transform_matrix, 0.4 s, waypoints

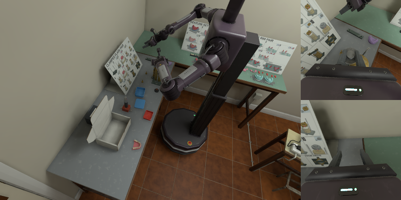R 620 -284 157, 76 4 -65, 5 -100 0, 59. L 444 -44 184, 34 -68 -64, -90 -44 0, 27. Base. Camera 233 1018 1039, 12 -61 -78, -95 -30 8
right matrix: 0.644 0.053 0.763 0.620 0.033 -0.999 0.042 -0.284 0.764 -0.001 -0.645 0.157; gripper: 0.059
left matrix: 0.283 -0.896 0.341 0.444 -0.579 -0.444 -0.684 -0.044 0.765 -0.004 -0.645 0.184; gripper: 0.027
base: 0.000 0.000 0.000

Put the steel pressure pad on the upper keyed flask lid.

right matrix: 0.644 0.053 0.763 0.619 0.035 -0.999 0.041 -0.283 0.764 0.000 -0.645 0.158
left matrix: 0.218 -0.939 0.265 0.400 -0.608 -0.343 -0.716 -0.049 0.763 -0.005 -0.646 0.168; gripper: 0.000
